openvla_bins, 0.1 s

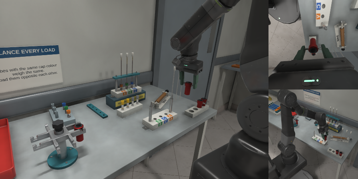R 259 -26 799, 15 85 51, -68 -29 68, 57. Camera 443, 3 -93 -36

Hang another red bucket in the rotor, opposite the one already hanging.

113 128 115 128 128 129 110
